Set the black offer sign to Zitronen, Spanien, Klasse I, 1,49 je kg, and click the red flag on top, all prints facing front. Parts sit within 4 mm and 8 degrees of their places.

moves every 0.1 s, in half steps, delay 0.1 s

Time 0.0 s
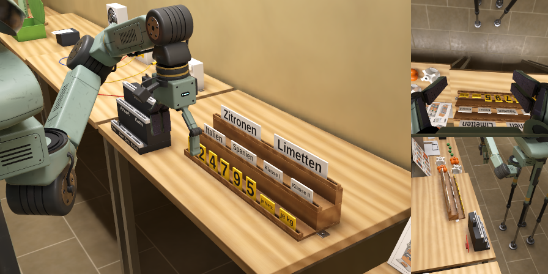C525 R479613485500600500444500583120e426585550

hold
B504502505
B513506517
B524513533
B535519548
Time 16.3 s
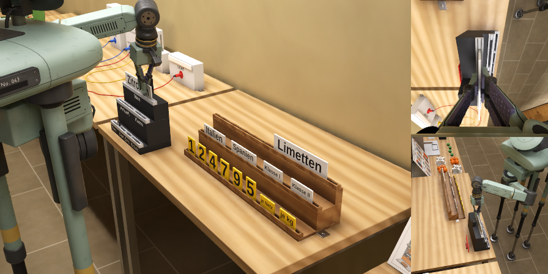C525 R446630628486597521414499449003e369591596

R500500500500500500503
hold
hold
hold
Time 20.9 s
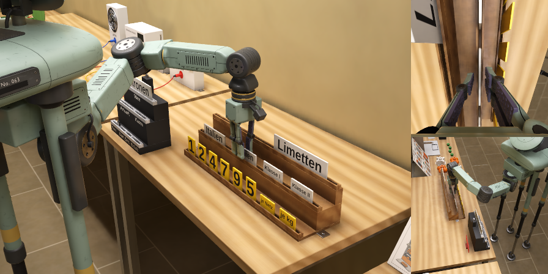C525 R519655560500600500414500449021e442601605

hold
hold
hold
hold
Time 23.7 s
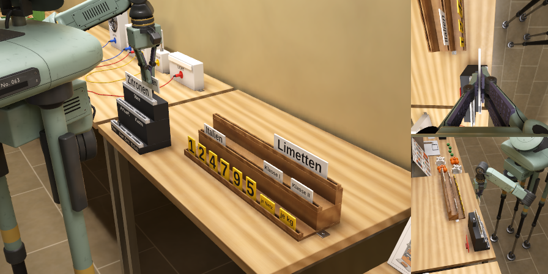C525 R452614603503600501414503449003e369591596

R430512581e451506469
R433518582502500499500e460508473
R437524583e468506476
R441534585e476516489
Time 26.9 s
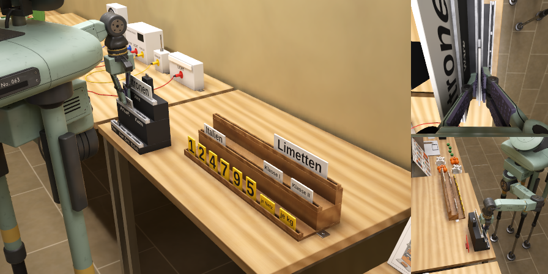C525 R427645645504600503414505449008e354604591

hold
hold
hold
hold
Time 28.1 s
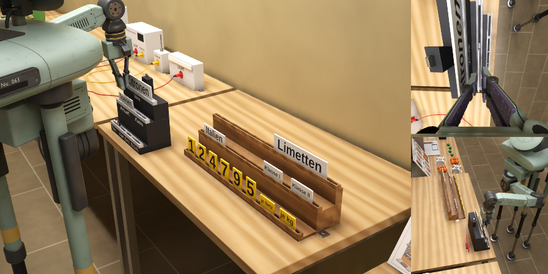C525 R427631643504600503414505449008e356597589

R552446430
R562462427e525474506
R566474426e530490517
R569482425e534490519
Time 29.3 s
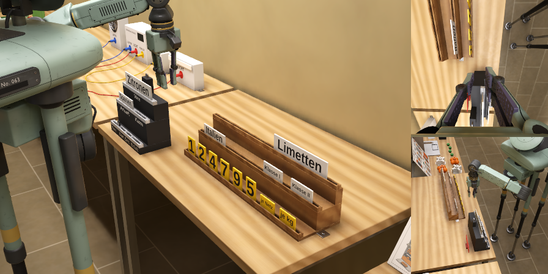C525 R469616595502600503414503449024e382582598

R574512428498500499500e590508527
R573514430e596512523
R574518428498500499500e597512517
R576520429e596506506
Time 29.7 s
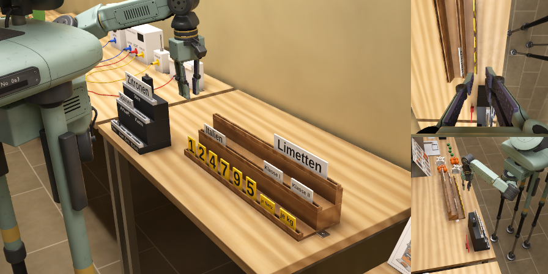C525 R486619579501600502414502449024e402584603

R575520431498500499500e601514503
R573522430e600514495
R573526430e593502482
R572526434500500500500e593512482
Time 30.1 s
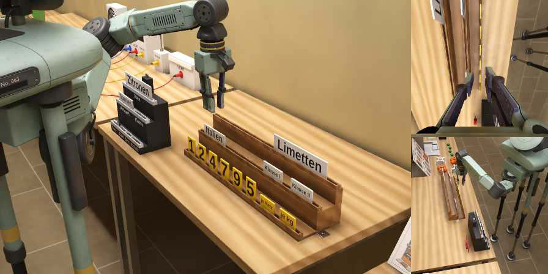C525 R503623563501600501414501449024e425586604

R572528434e599526482
R575534433e594522474
R572536434
R569538437
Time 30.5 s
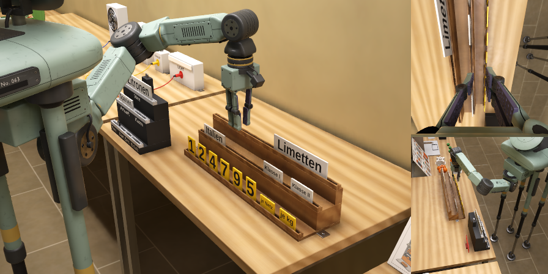C525 R519630548500600501414500449024e447589598

R563542444
R551544455498500499500
R539542468
R525538478
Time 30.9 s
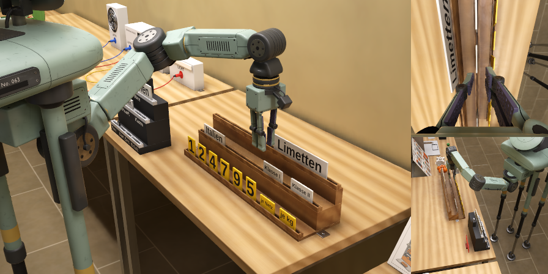C525 R532639536499600501414500449024e462592590

R514530489
R505520497
R502508501
hold
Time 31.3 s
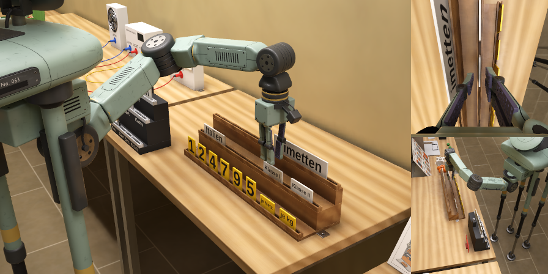C525 R536646532500600500414500449024e466595588

R500500500
hold
R500502500
R500514500
R500526500
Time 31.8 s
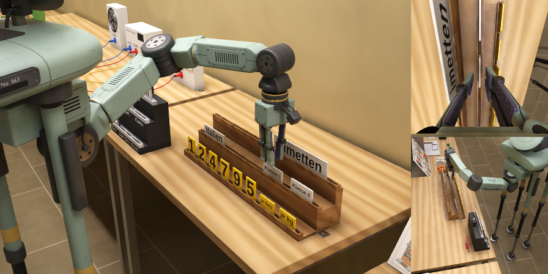C525 R536646532500600500414500449024e466595588

R500532500
R498534499
R498528499
R500518500500500500476
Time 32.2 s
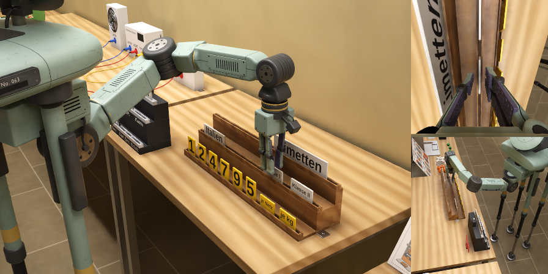C525 R536653532500600500414500449024e466598590

R499510502
R500504500
hold
hold
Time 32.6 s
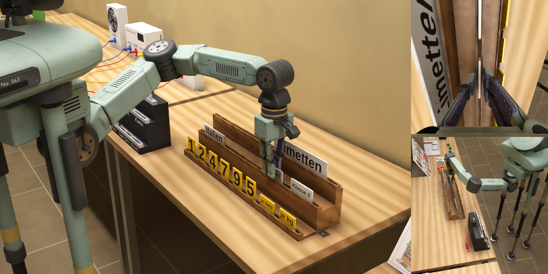C525 R536656533500600500414500449011e466599590

hold
hold
hold
R500492500
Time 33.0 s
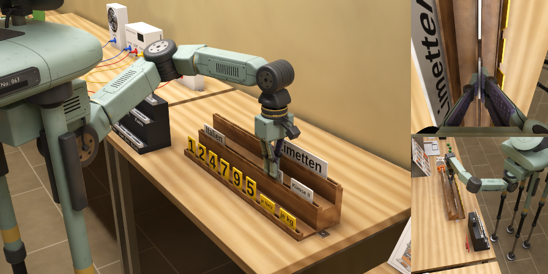C525 R536656532500600500414500449003e466599590

R500484500
R500474500
R498466501
R486458506
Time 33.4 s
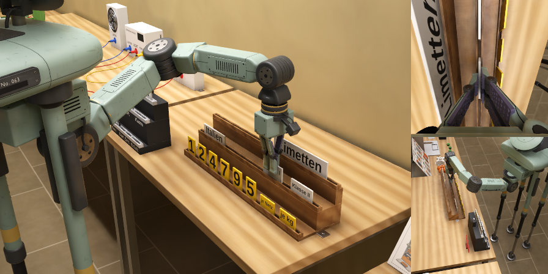C525 R536651532500600500414500449003e466597589

R471452514
R453452530
R437454542500500500500
R428460553
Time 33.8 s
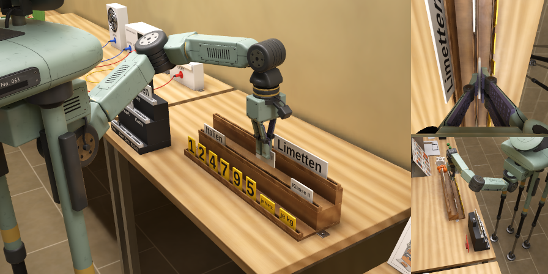C525 R528641537501600500414501449003e456592594

R421464560
R421470562
R420474566502500501500
R417478567
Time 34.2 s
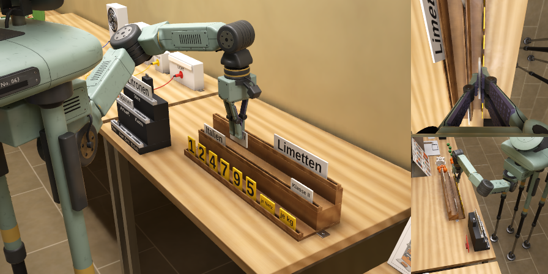C525 R513634548501600500414501449003e441590601

R419480568
R418482569
R418484569500500500500
R420486572
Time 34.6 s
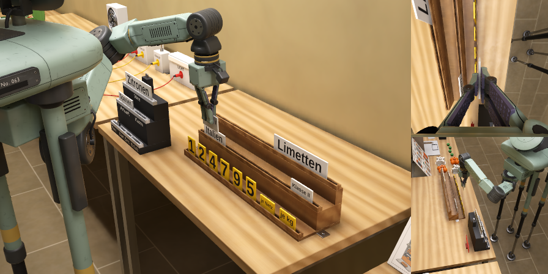C525 R495629563502600501414502449003e419593608

R420488572e392504497
R420490572502500501500e387498487
R422492571e390494477
R424494573e397500473
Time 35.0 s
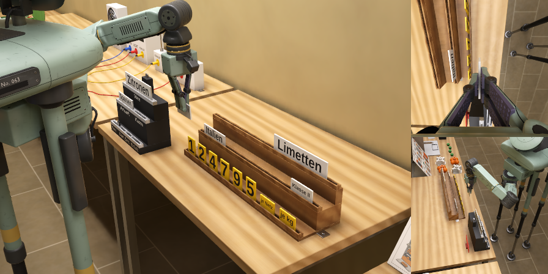C525 R477626579503600501414503449003e395596608

R421496574e400500466
R423500575e408506464
R425504576502500501500e415500458
R426510578e425504459
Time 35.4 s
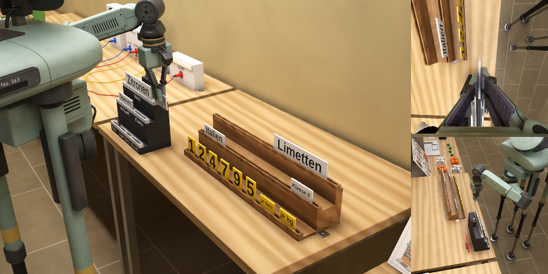C525 R459626595503600501414504449003e373596601

R430514579e432498456
R441520572e449506468
R456526562502500499500e467518484
R474534551e479510487
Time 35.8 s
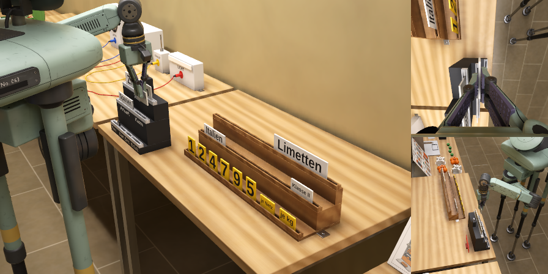C525 R444629612504600502414504449003e359597593

R489534536e489492486
R498526520e498492493
R503516509
R503510503
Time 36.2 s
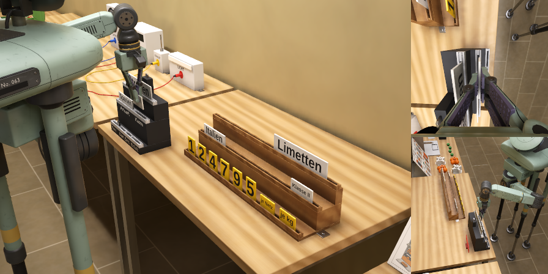C525 R441635620504600502414505449003e356598590

hold
hold
hold
R502510501
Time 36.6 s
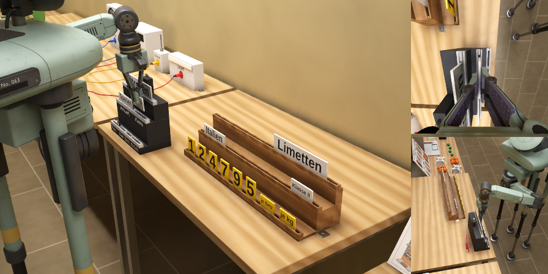C525 R441637621504600503414505449003e356598591

R502518501
R502522501
R500524500
R500522500498500499500
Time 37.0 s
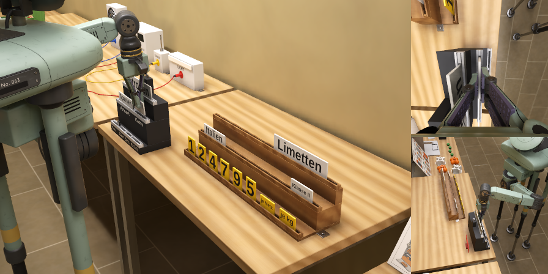C525 R441641621504600503414505449003e356600591

R501520502
R502516501
R500512500
R500508500
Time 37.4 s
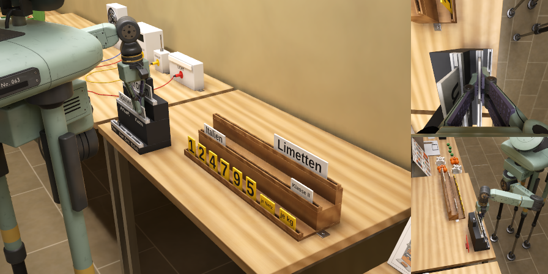C525 R442645621504600502414505449003e355602592

R500504500
hold
hold
R500500500500500500510
R500500500500500500503
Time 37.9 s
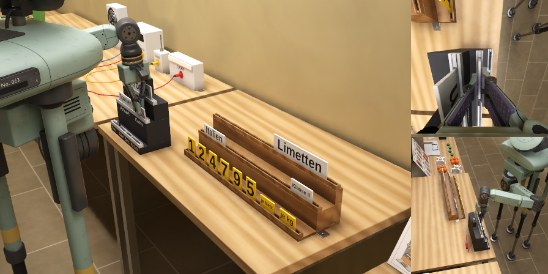C525 R442646621504600502414505449003e355603592

hold
hold
hold
hold
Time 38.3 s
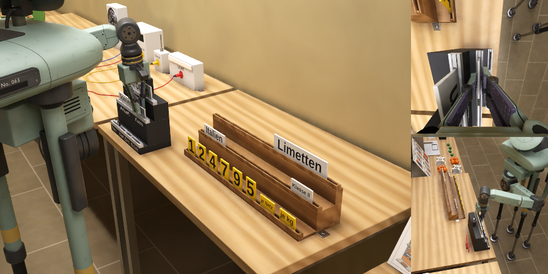C525 R442646621504600502414505449008e355603592

hold
hold
hold
R500490500
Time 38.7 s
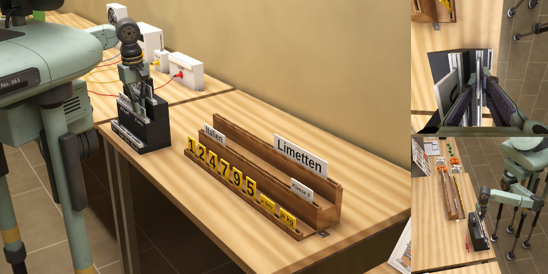C525 R442646621504600502414505449008e355603592

R500478500
R500464500
R499454498
R490446493
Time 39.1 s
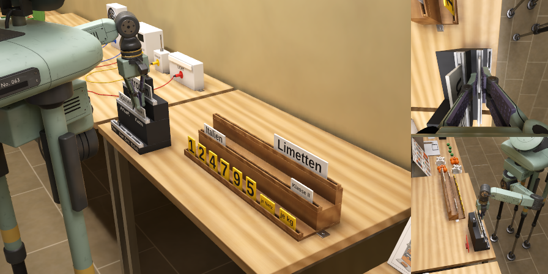C525 R442640621504600502414505449008e356601591

R482438482
R489430467499500502500
R505432456499500502516
R536462448499500502500e526458497
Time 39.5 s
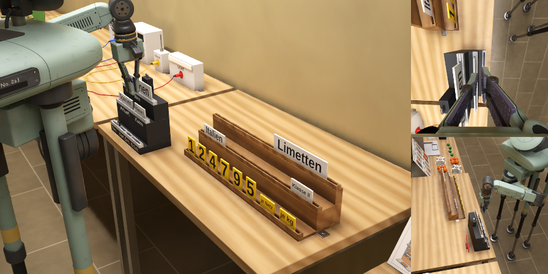C525 R439625615504600502414504449008e355595588

R564500448e542464513
R579530453497500503500
R576544462
R576554469e562524552
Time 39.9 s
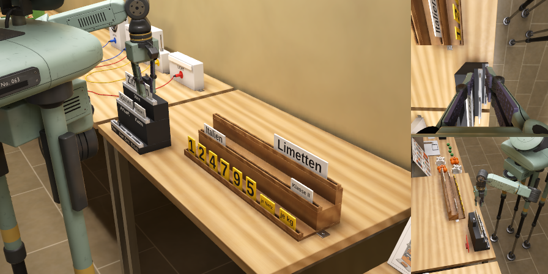C525 R453626605502600501414502449024e364587590

R573556474500500500500e564532553
R575562474
R570560477500500500500e565526541
R565560480e566544545
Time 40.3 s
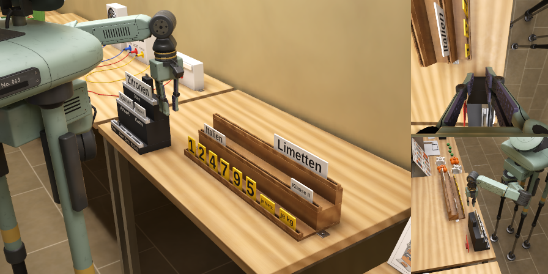C525 R471641598500600501414501449024e382592603

R557556486498500499500e557536534
R541546487
R530536490
R518526495
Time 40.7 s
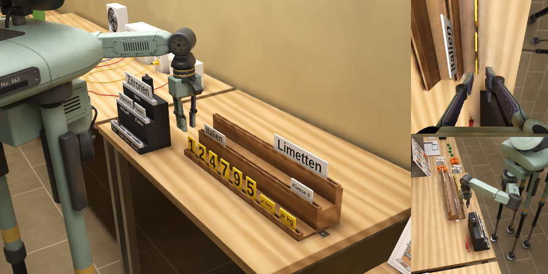C525 R481651595500600500414500449024e392598608

R511516499
R504508499500500500500
hold
hold
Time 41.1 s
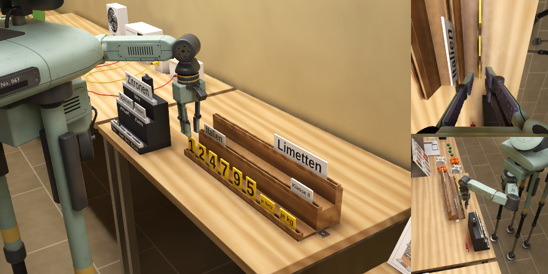C525 R483654595500600500414500449024e393599609

R500514500
R498530499
R498536499
R500534500
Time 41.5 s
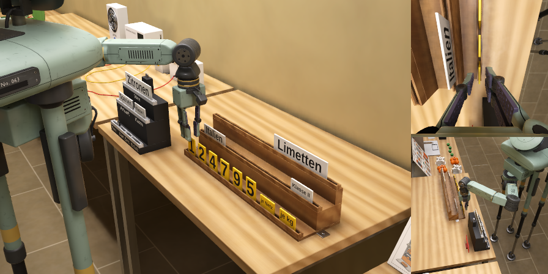C525 R482658595500600500414500449024e393600609

R502526501
R500518500500500500476
R500510500
hold
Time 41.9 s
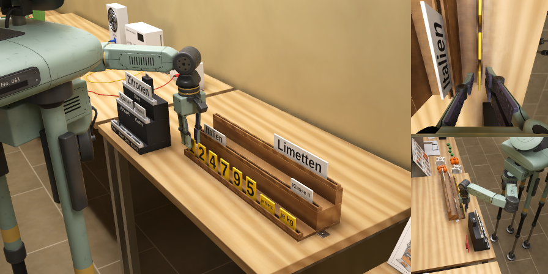C525 R482663595500600500414500449019e393603610

hold
hold
hold
hold
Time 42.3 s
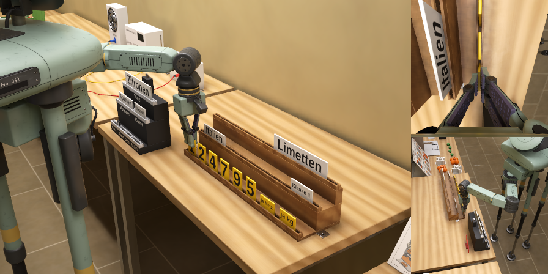C525 R482663595500600500414500449004e393603610

hold
R500494500
R500484500
R500474500
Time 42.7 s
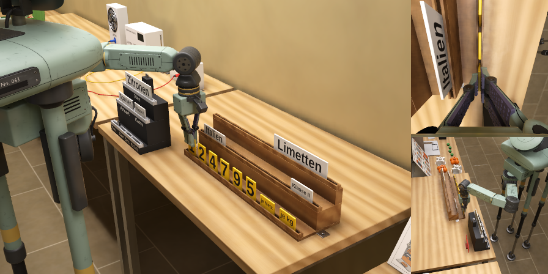C525 R483662595500600500414500449003e393602610

R498466499
R489456495
R478448491
R466436490
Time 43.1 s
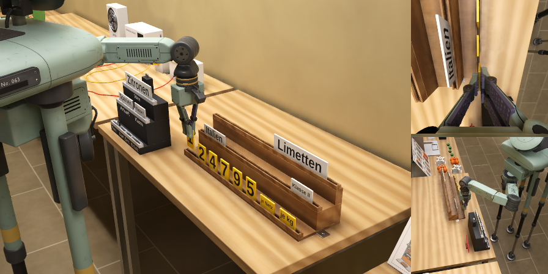C525 R480652594501600500414501449003e391598608

R457426491
R446422498
R438424506
R430430517
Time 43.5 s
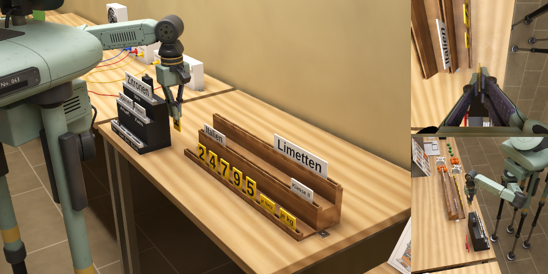C525 R470637593501600501414501449003e383594604

R425440527
R419452540500500500500
R416462550e435512468
R418476557e434494455
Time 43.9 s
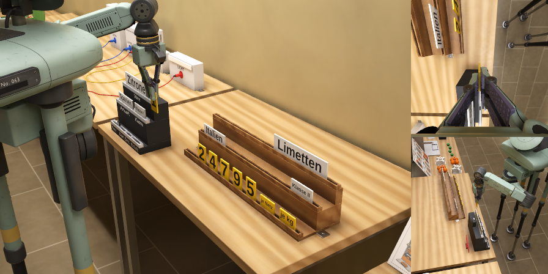C525 R454625600502600501414502449003e370594598

R420488564e442496457
R423498569e448500459
R426508572e455500461
R427518574502500501500e462512472
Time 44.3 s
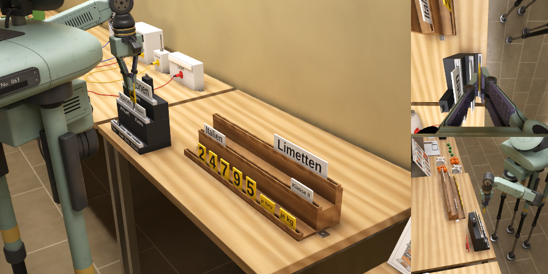C525 R436623614501600500414501449003e357594589

R436526573e469512478
R440534576e477502479
R445540578e484512491
R452550577e490530505
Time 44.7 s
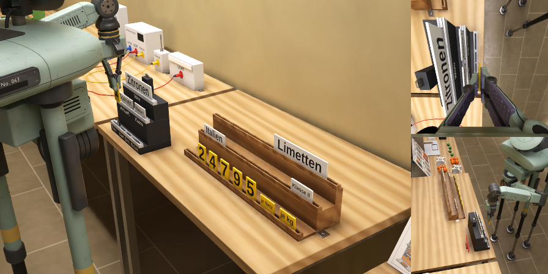C525 R422629630502600500414501449003e350596584

R459558575502500499500
R472560565
R484560554
R496554541
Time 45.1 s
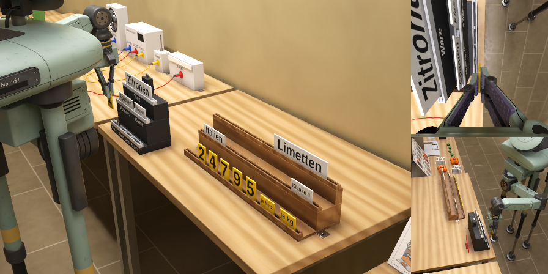C525 R414641645502600500414502449003e348603586

R505544526
R508530515
R508518507
R505510504
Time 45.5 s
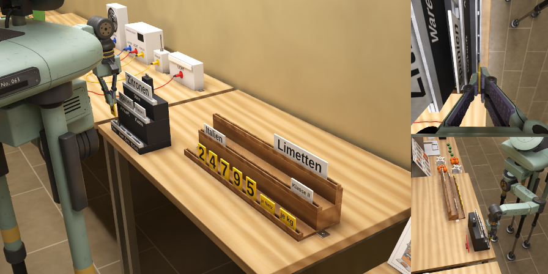C525 R414649650502600501414502449003e350608589

hold
hold
hold
R500510500
R500520500
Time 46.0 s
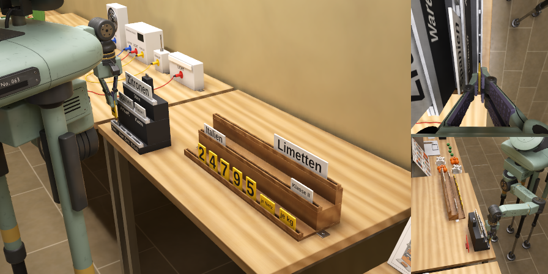C525 R415650651502600501414502449003e350609589

R500524500
R502524501
R500522500
R500520500
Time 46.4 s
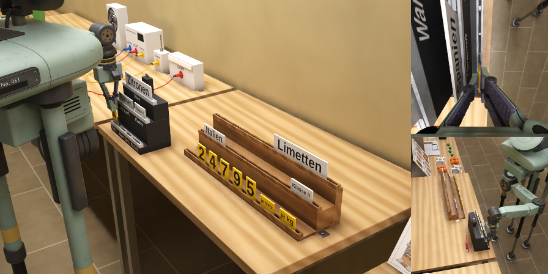C525 R415655651502600501414503449003e349611589

R500516500
R500512500
R500508500
R500504500
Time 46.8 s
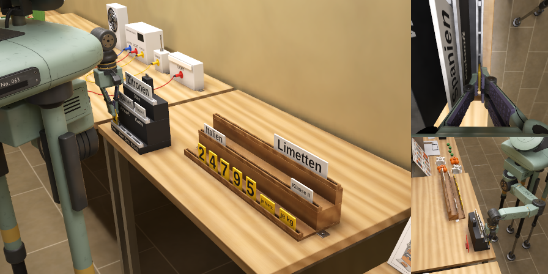C525 R415659651502600501414502449003e349613589

hold
hold
R500500500500500500510
R500500500500500500503
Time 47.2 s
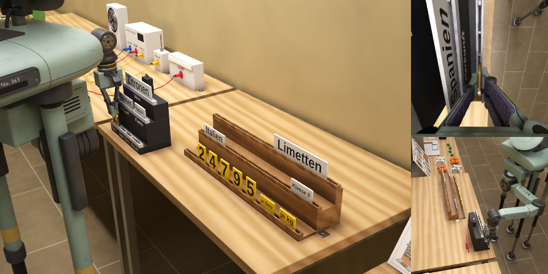C525 R415659651502600501414503449003e349613589

hold
hold
hold
hold
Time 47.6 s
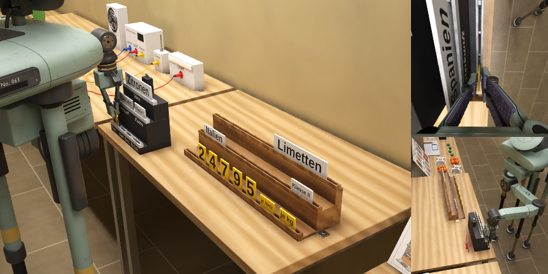C525 R415659651502600501414503449008e349613589

hold
hold
hold
R500490500
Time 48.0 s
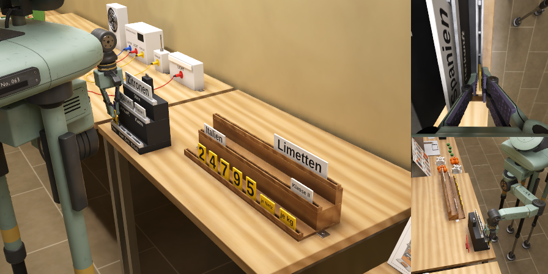C525 R415659651502600501414503449008e349613589

R500478500
R500462500
R501450498
R493442489
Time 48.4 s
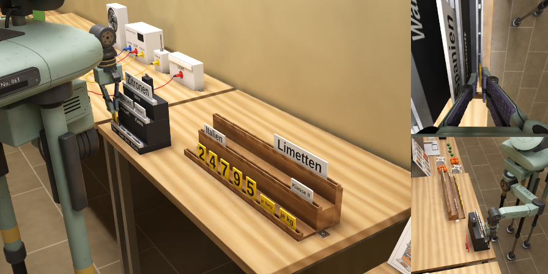C525 R415655651502600501414503449008e349611589

R487434475
R496428459
R513426443498500501516
R535438431
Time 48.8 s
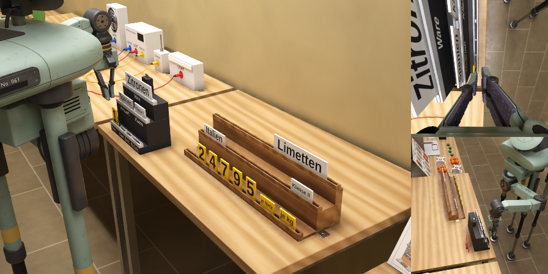C525 R414640646502600502414503449008e348604586

R551454428
R562468425
R569478425
R574486426e525466506
